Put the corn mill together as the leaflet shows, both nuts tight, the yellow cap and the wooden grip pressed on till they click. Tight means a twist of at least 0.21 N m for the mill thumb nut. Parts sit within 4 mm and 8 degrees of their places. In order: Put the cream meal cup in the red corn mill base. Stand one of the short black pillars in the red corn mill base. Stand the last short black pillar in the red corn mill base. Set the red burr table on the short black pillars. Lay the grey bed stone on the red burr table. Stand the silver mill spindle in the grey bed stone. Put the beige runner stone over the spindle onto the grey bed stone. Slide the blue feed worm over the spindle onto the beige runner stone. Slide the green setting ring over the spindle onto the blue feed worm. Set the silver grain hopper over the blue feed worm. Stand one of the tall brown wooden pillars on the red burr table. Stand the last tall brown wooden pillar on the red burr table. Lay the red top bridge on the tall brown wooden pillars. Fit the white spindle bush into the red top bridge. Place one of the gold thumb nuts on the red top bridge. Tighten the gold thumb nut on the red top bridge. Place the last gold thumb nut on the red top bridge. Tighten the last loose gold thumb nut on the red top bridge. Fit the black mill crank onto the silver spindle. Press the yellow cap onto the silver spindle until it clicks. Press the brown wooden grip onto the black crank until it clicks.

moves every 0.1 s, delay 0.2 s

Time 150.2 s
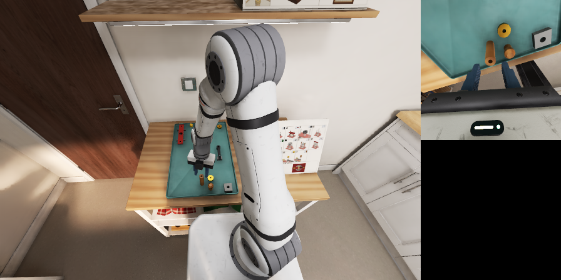C550 R490667339496598482597500477040e512527311 E498550

R500516500
R500513500
R500509500
hold
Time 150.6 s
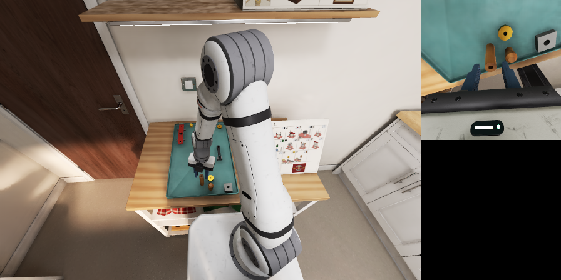C550 R490673339496598482597500477040e510530316 E498550

hold
hold
R500500500500500500460
hold
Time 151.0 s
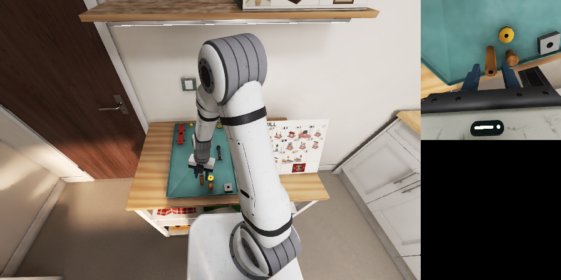C550 R490675339496598482597500477040e509531318 E498550

hold
hold
hold
hold
hold
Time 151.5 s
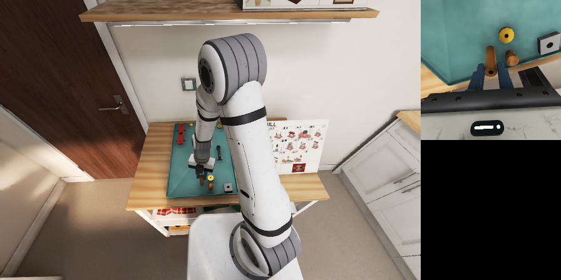C550 R490675339496598482597500477021e509531318 E498550

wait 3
R502488504500501500500
R505477510500503500500
R513471523500506500500
R519472534500509500500
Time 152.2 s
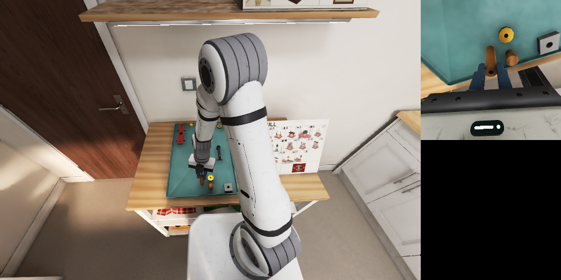C550 R490673339496598482597500477021e510530317 E498550

R524474542500510499500
R526476543500511499500
R527476542500512500500
R528476542500512500500
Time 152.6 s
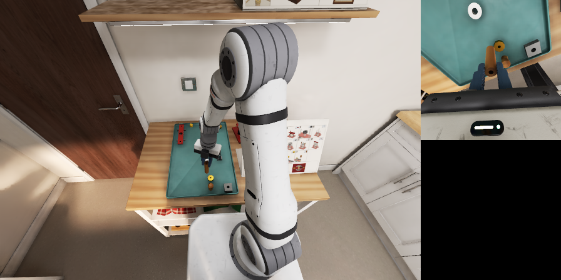C550 R497662352494598483594500466021e519526314 E498550

R529476541500512499500
R530476540501512499500
R531476540501512500500
R532476539500512500500
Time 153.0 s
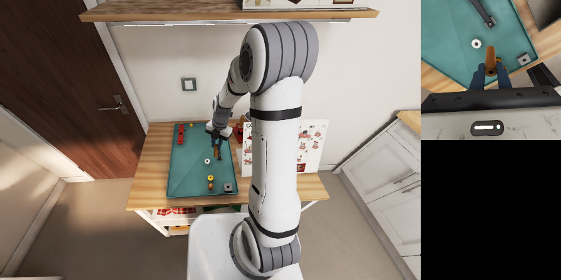C550 R509652370491598484586499450021e527527316 E498550

R533477538500512500500
R534477537500512500500
R536477535500512500500
R538478534500513499500
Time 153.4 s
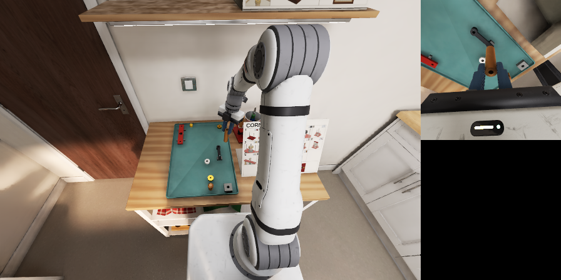C550 R522641387488598486576500435021e533528320 E498550

R539478534500513499500
R540478533501512500500
R541478530501512500500
R542478529500512500500
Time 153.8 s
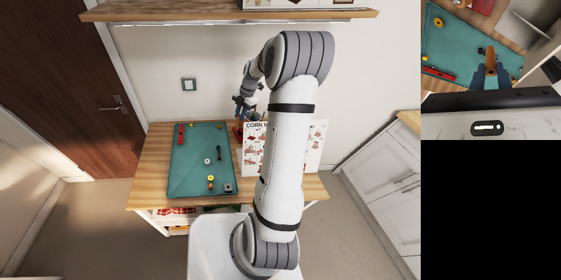C550 R538632402486598488563499422021e541532326 E498550

R543478529500512499500
R544481528500512499500
R546486527500513500500
R547494526501513500500
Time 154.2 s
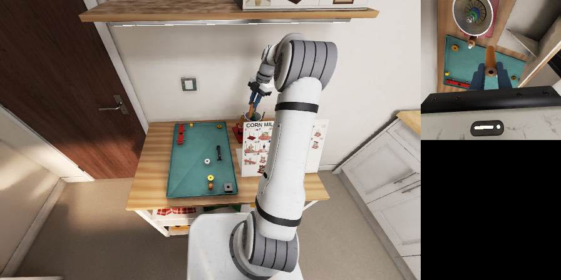C550 R556622414484598491548499412021e549538332 E498550

R545504524501512500500
R540511520500510500500
R528515513500507500500
R517515508500504499500
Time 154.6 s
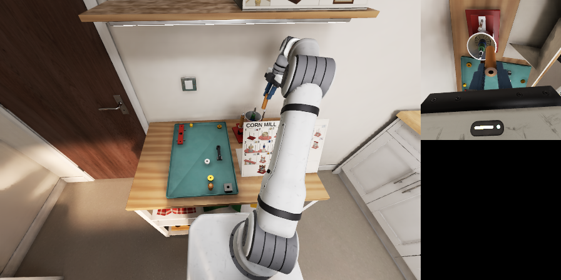C550 R575619425483598494531500405021e559549341 E498550

R507508503
hold
R500500500501500500500
hold
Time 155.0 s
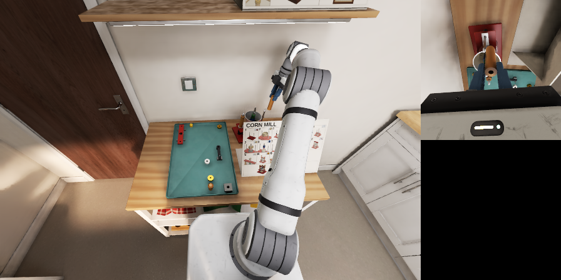C550 R584625430483598495524499403021e564557345 E498550

hold
R494500506
R489501511
R490502510
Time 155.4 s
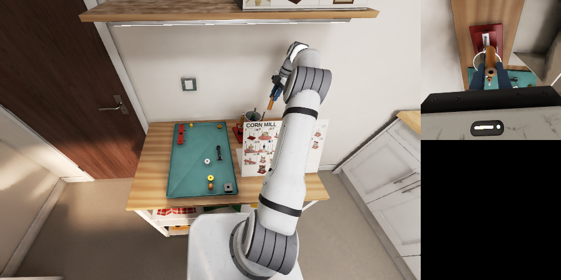C550 R584625430483598496524500403021e564556345 E498550

R495503505
R499503501
R499503500
R499503500
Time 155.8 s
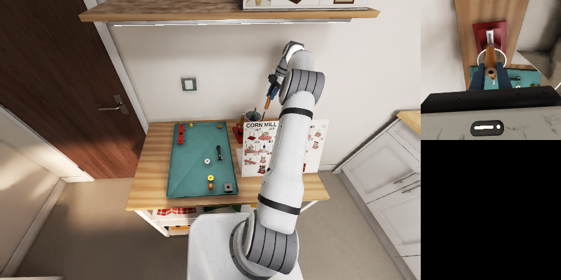C550 R581626433483598495524500403021e562559347 E498550

R500504500
R500505500
R500506500
hold
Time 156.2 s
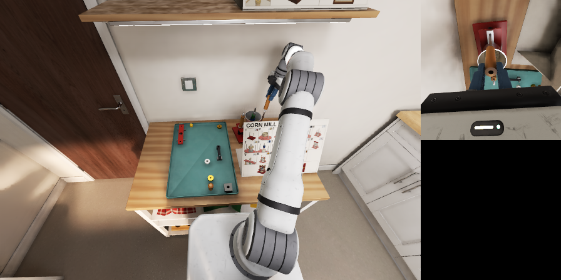C550 R580627433483598495524500403021e562560348 E498550

hold
hold
R500511499
R500522499
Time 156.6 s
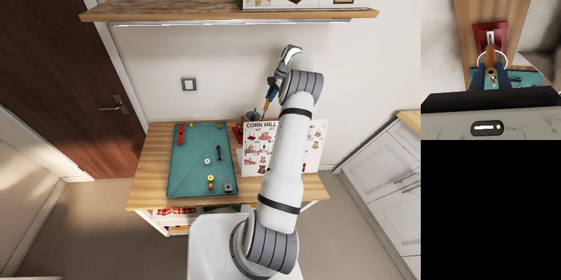C550 R580629433483598495524500403021e562560348 E498550

R500529500
R500530501
R500532500
R500531500
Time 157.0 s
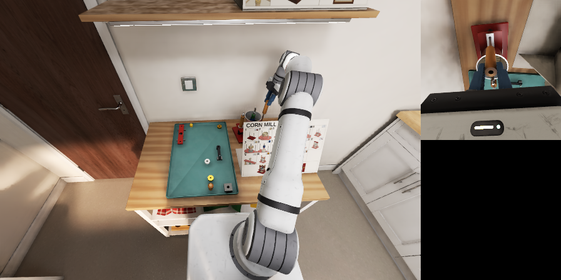C550 R580637433483598495524500403021e563561349 E498550

R500529499
R500526500
R500519500
R500512500500500500514
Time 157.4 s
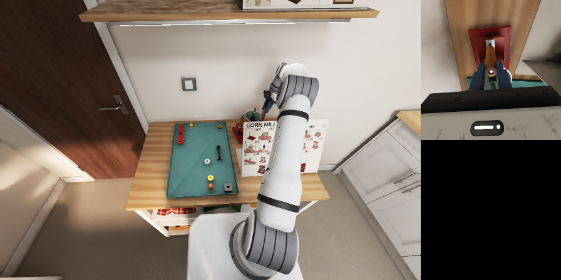C550 R580650433483598495524500403021e563565351 E498550

R500505500500500500513
hold
hold
hold
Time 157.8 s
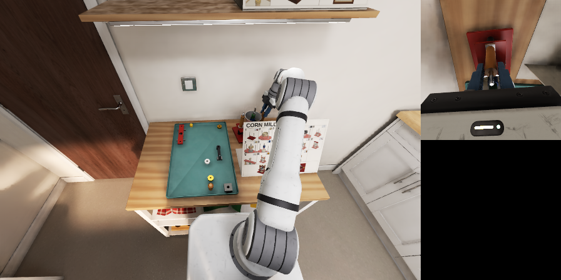C550 R580656433483598495524500403030e564568352 E498550

hold
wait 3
R500490499
R500479499
R498466499
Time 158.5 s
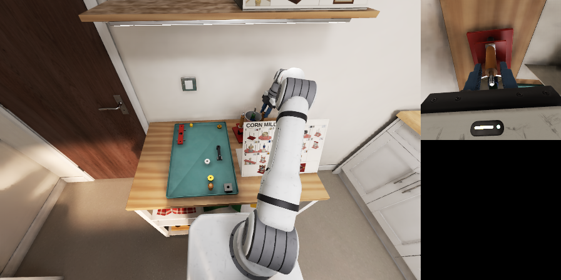C550 R580656433483598495524500403034e564568352 E498550

R494461499500498500516
R479462498500493499500
R463469497500489499500
R451478496500486498500
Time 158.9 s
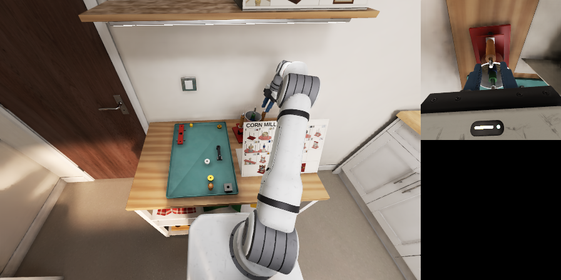C550 R579643433483598496525500403034e562563350 E498550

R448489495500484498500
R447501495501483498500
R448510496501483499500
R448516496501484499500
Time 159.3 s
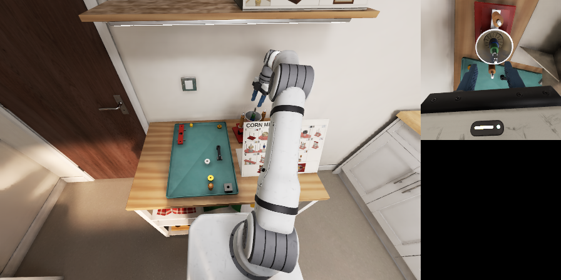C550 R561634432487599493543499410050e552554347 E498550

R449519496501484498500
R450521495501484498500
R450522495501484499500
R451523496502485499500
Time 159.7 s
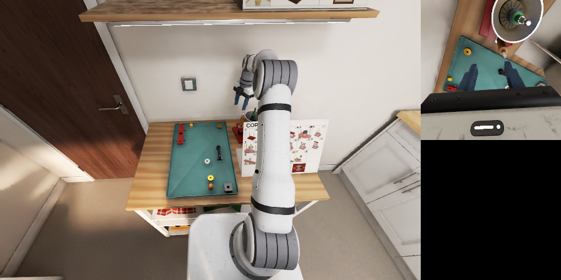C550 R539640430491599492564499423050e540552346 E498550

R451523497502485499500
R451523496501485499500
R451524496501485500500
R451524497502485500500
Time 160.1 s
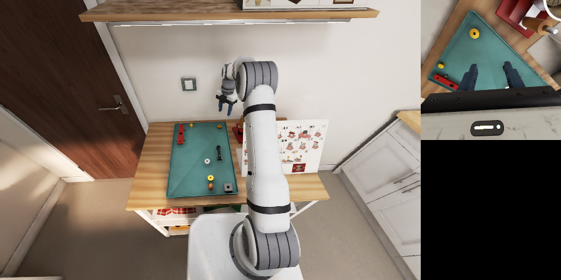C550 R518649428495600493580499440050e529554348 E498550

R450523496502484499500
R450523496502484499500
R450523496502485500500
R451523497502485500500
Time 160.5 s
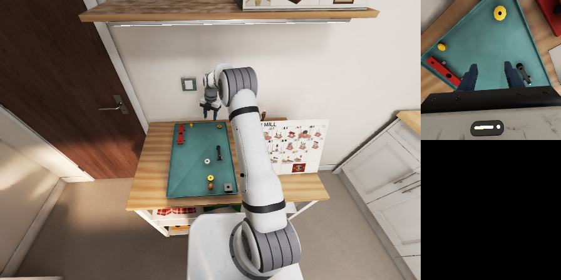C550 R497660427498600494591499459050e517559349 E498550

R451523497502485500500
R450524496502485500500
R451524496502485500500
R454523497502485500500
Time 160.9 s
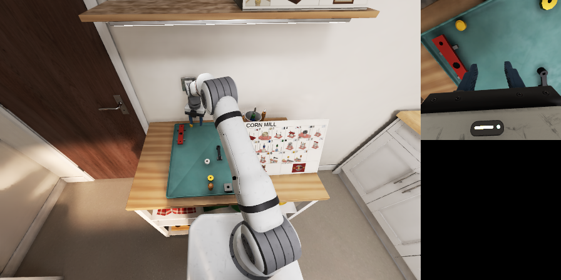C550 R476670425500600496598499481050e505568351 E498550

R459522498502487501500
R471519498502491501500
R484516499501495501500
R493509499
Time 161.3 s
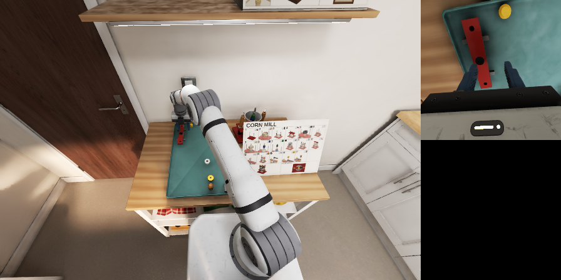C550 R457680424501600498600499502050e494579351 E498550

R498503500500500500500
R500499500
hold
hold
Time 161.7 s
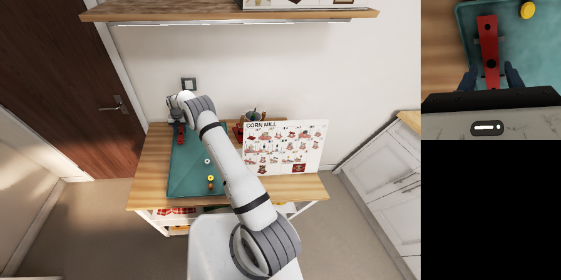C550 R452684424500600499600500506050e491583351 E498550

hold
R500507499
R500514499
R500516500
R500512500
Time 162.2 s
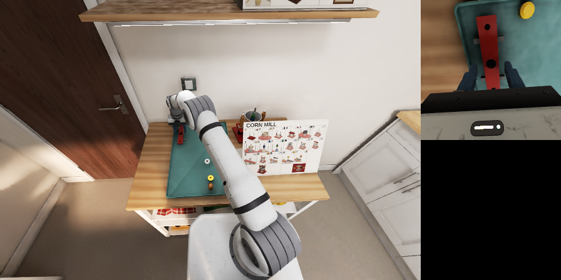C550 R452685424500600499600500506050e491583352 E498550

R501506500
hold
R500500500
R500500500500499500460
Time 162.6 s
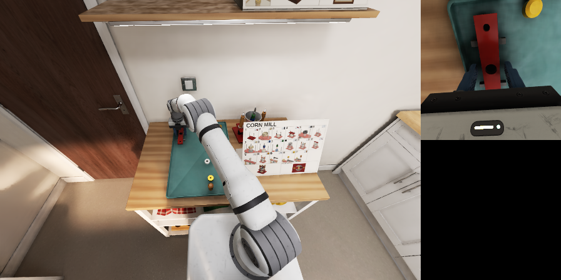C550 R452690424500600499600500506050e491587352 E498550

R500499500500499500460
R500499500500500500460
R500499500500500500461
hold
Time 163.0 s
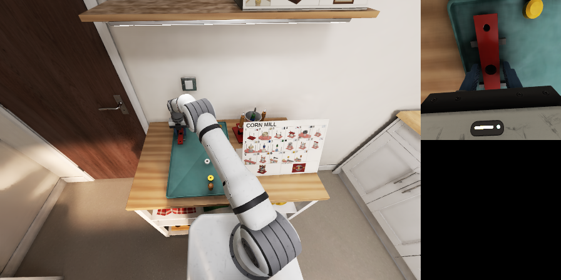C550 R452690424500600499600500507039e491587352 E498550

hold
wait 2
R505488499500502500500
R512477499500505500500
R526467500500510500500
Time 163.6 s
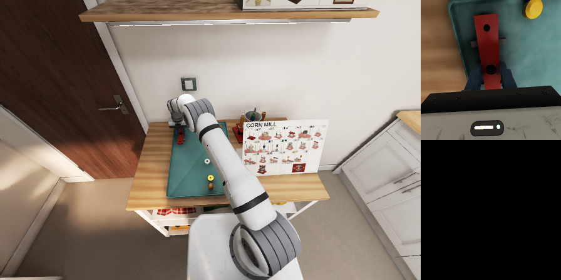C550 R452690424500600499600500507032e491587352 E498550

R538465499500514500500
R546466499500516500500
R549469498500517500500
R550471498500518500500
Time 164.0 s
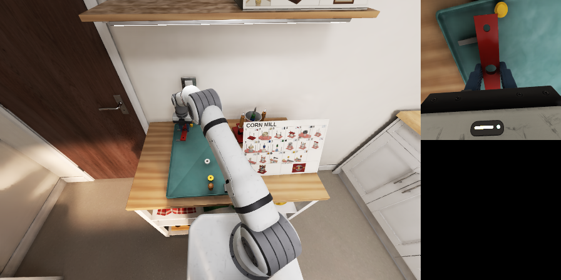C550 R462679423500600499600500494032e497574351 E498550

R549470499500518500500
R549470499500518500500
R550470499500518499500
R550470499500518499500
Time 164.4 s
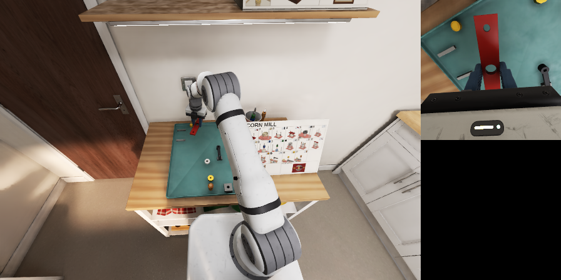C550 R483667423500600500595500468032e509560347 E498550

R549470499500518500500
R549471498499518500500
R550471498499518500500
R550470499500518500500
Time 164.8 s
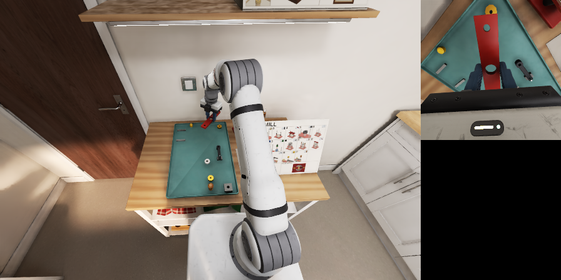C550 R504655423500600500583500444032e521550343 E498550

R549470499500518500500
R550472498500518499500
R551474499500518499500
R552479499500519500500
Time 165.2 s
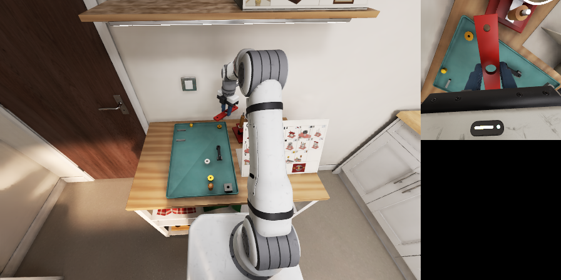C550 R525643422499600499565500424032e531544339 E498550

R552486499500519500500
R550493499500518500500
R545498499500516499500
R533504498500512499500
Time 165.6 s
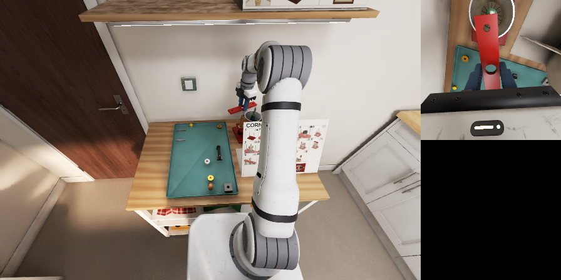C550 R547634422499600499542500409032e541541336 E498550

R520508499500508500500
R509506499
hold
hold
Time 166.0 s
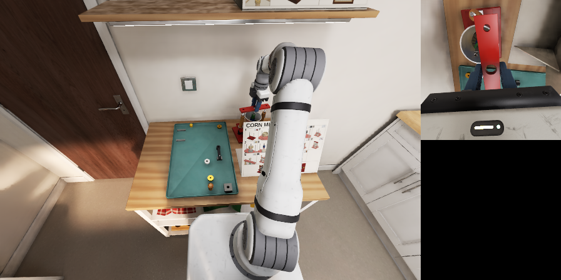C550 R561636421500600499524499403032e548542337 E498550

hold
hold
hold
R503499510
R505500519
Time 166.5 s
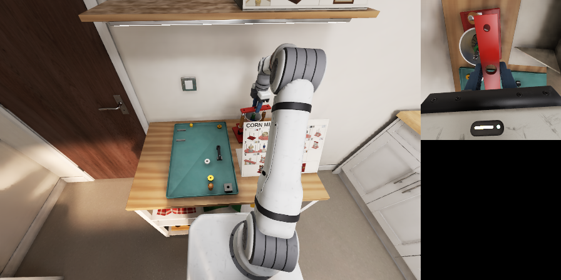C550 R562637421500600499524499403032e548542337 E498550

R506502520
R505503514
R502503506
R501506501
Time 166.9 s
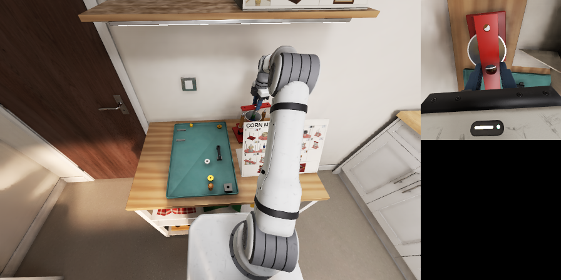C550 R563637427499600499524499403032e549547341 E498550

R500512500
R500515500
R500513499
R500508499
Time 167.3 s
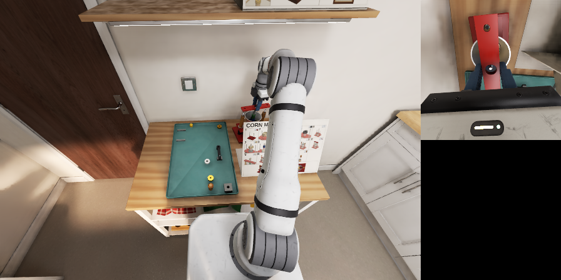C550 R564641429500600499524500403032e550550343 E498550

R500506499
R500505500
hold
hold
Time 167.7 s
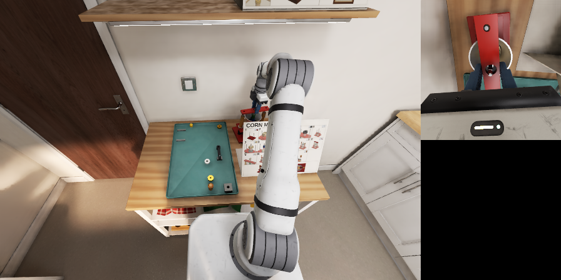C550 R564645429500600499524499403032e550551345 E498550

R500498499
hold
hold
hold
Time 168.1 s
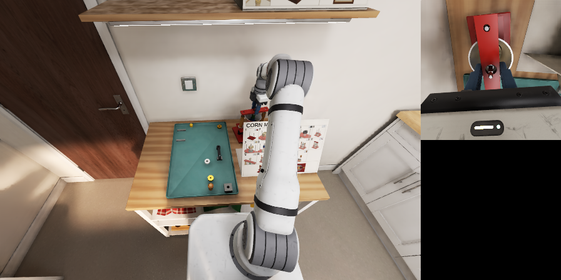C550 R564647429500600499524499403032e550552345 E498550

hold
R499498499
hold
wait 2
R501506499
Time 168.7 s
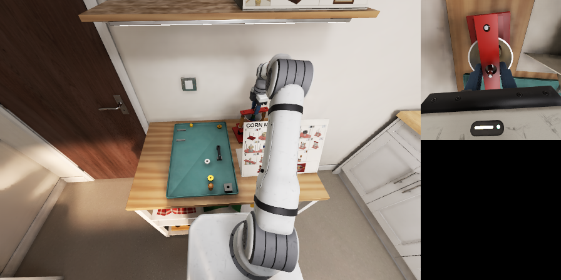C550 R564646429500600499524500403032e550551345 E498550

R500513499
R500513499
R500509500500501500515
R500506499500500500512
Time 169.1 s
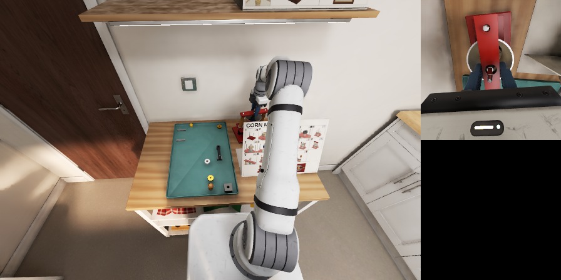C550 R564650429500600500524500403032e550552345 E498550

hold
hold
hold
hold
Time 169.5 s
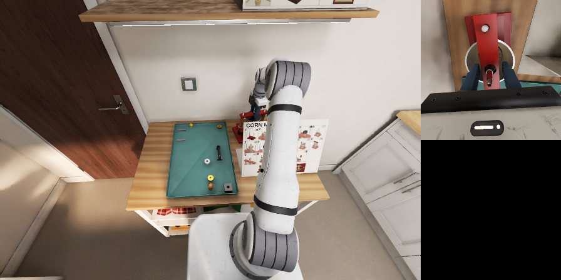C550 R564652429500600500524500403044e550553346 E498550

hold
hold
hold
R500489500
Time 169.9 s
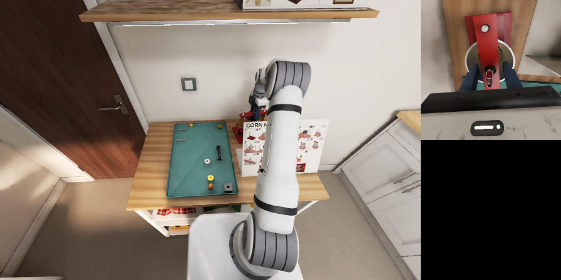C550 R564652429500600500524500403044e550553346 E498550

R500478500500500500504
R499466499
R496461496
R484469486
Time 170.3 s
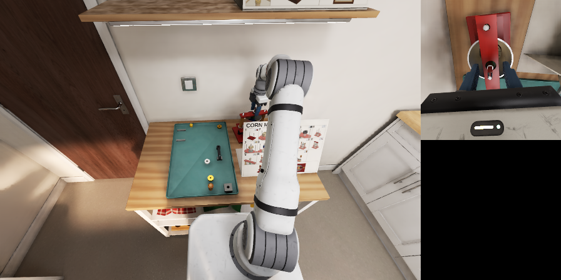C550 R564646429500600500524500403044e550552345 E498550

R471483475
R461497468
R459507465
R459512465
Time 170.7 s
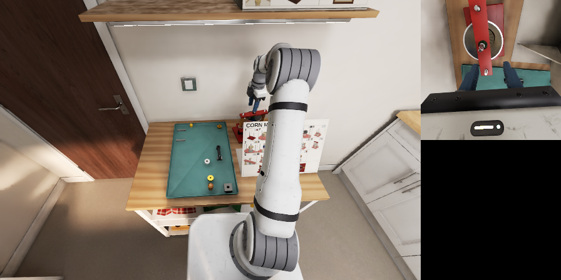C550 R556635422500600500524500403048e546543338 E498550

R458512465
R458512465
R459513464
R461519466
